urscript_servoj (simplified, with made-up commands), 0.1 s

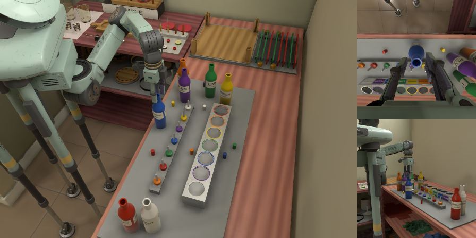R joints -64 107 57 130 55 102 129, 522 -34 201, 0 0 -100, 40 92 0, 43. Torso joints 609. Base. Camera 554 -883 981, 4 67 -74, 99 -10 -4
servoj([-1.1203, 1.8715, 1.0031, 2.2610, 0.9653, 1.7838, 2.2602])
rq_move(164)
set_torso([0.609])
set_base([0.000, 0.000, 0.0000])

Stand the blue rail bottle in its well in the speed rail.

servoj([-1.1221, 1.8534, 1.0266, 2.2852, 0.9913, 1.7680, 2.2540])
set_base([0.000, 0.000, 0.0001])
